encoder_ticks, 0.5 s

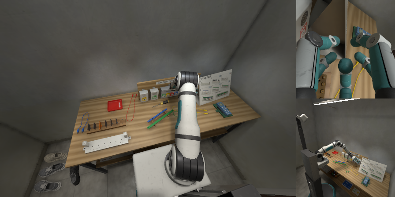R joints 21 60 81 93 -63 68, 611 -454 161, -8 -92 -38, -92 22 -33, 36, tips 0 -31 147, 27 -9 147, 16 21 147, 12 -17 94, -25 -8 147. Torso joints 784. Base. Head -14 49. Camera 20 166 878, 64 -16 -75, -24 -97 0
2291,2727,2968,3102,1334,2820,36,0,-31,147,27,-9,147,16,21,147,12,-17,94,-25,-8,147,784,0,0,2048,1889,2602

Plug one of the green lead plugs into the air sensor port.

2293,2740,2951,3099,1324,2822,36,0,-31,147,27,-9,147,16,21,147,12,-17,93,-25,-8,147,784,0,0,2048,1891,2602
